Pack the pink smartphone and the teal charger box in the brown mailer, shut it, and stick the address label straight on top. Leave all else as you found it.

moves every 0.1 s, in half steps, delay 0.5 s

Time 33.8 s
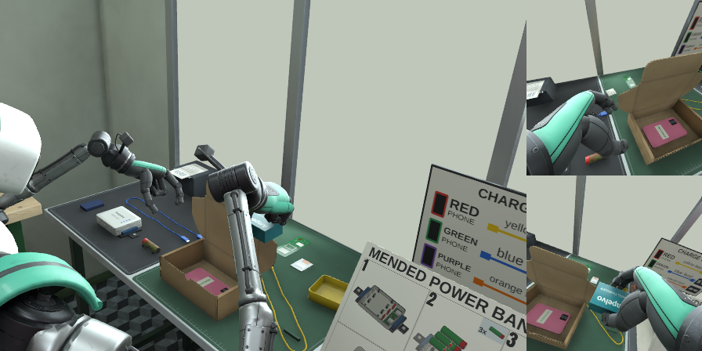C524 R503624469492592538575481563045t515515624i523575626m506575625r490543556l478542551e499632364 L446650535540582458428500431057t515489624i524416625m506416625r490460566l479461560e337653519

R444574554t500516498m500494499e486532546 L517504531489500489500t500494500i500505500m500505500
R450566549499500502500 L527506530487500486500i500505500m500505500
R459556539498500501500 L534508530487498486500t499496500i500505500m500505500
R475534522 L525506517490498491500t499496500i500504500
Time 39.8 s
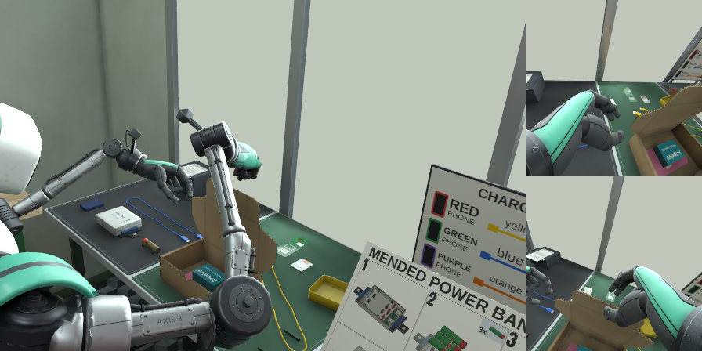C524 R489619513486590541570480569027t515526624i523569625m507568625r490540566l478539560e493630408 L454652549553564445428500431025t515473625i524433625m506433626r490460566l479461560e346657518

R502542501t500505499i500497499m500497499r500500499l500500499
R500544500t499496502i501500501m500500501r500500502l500500502
R500532500t500500502i500498501m500496501l500500501
Rt500500501i500497501m500497501
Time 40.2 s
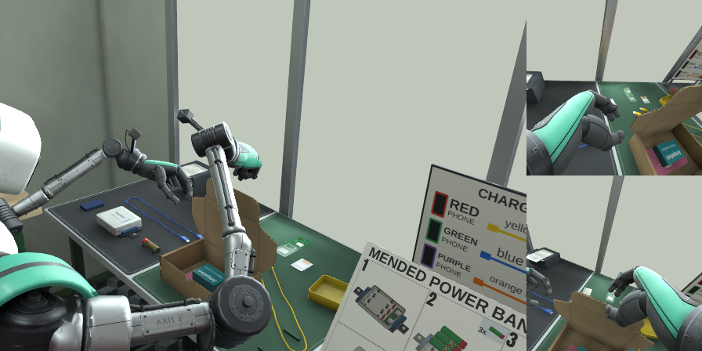C524 R489619513486590541570479568019t516532623i523566625m506566625r490540565l479539558e493630408 L454651549553564445428500431025t515473625i524433625m506433626r490460566l479461560e346657518

Rt500504500i500495500m500495500
Rt500505500i500494500m500494500
Rt500504500i500494500m500495500
Rt500504500i500494500m500494500
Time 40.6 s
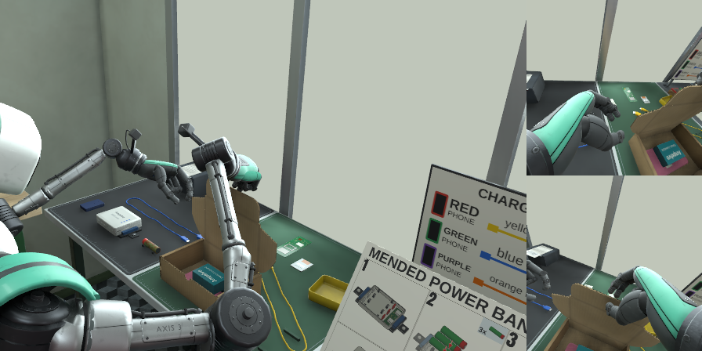C524 R489627513486590541570480568017t515532624i524565625m506564625r490540565l478539559e493634406 L454651549553564445428500431025t515473625i524433625m506433626r490460566l479461560e346657518

Rt500505500i500494500m500494500
Ri500494500m500495500
R497502497506500493500t500502499i500497499m500498499
R493504494517500484500t501513495i498493497m499494496r500500498l501500499
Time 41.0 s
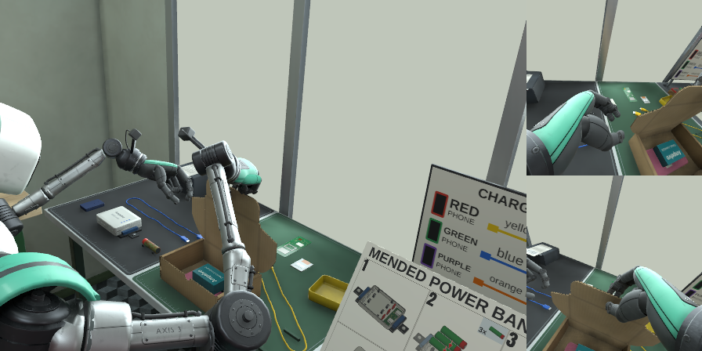C524 R489628513486590541570479568006t515536625i524558626m506557626r490540566l478539560e493635405 L454651549553564445428500431025t515473625i524433625m506433626r490460566l479461560e346657518

R490508489525500478500t502523490i497489495m499490494r500500497l501500497
R489508487528500474500t503528487i496486493m499488493e505528456
R485510486526502472500r500500497l501500497
R486512484526500472500i496484493m498487493r500500497
